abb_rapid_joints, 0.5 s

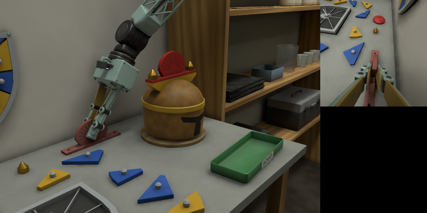R joints -35 73 62 53 36 83, 846 768 45, -1 57 -82, 100 1 0, 16. Torso joints 212. Camera 49 1241 420, 68 -67 -32, -71 -71 -3
MoveAbsJ [-35.2,73.3,61.6,53.1,35.9,82.7], vmax, fine, tool0;
g_MoveTo 15.6;
Set_torso [212.2];

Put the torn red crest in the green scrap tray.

MoveAbsJ [-35.2,72.4,62.2,52.7,36.1,83.1], vmax, fine, tool0;
g_MoveTo 6.7;
